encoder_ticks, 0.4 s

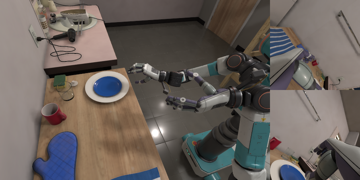R joints 32 38 -17 127 -27 -73 53, 611 -323 151, 73 -39 -56, 49 -26 83, 63, tips 15 9 122, 21 87 123, 4 87 123, -12 87 119, -28 88 105. L joints 74 14 -34 127 24 -93 139, 557 -38 354, 49 -87 -3, -82 -48 31, 93, tips 15 10 122, 21 -103 119, 4 -105 123, -13 -106 119, -28 -101 98. Torso joints 251. Camera 808 208 672, -25 -62 -74, -95 31 6
2408,2475,1853,3491,1738,1213,2649,63,15,9,122,21,87,123,4,87,123,-12,87,119,-28,88,105,2892,2212,1663,3493,2322,985,3635,93,15,10,122,21,-103,119,4,-105,123,-13,-106,119,-28,-101,98,251

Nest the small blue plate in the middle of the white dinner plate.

done
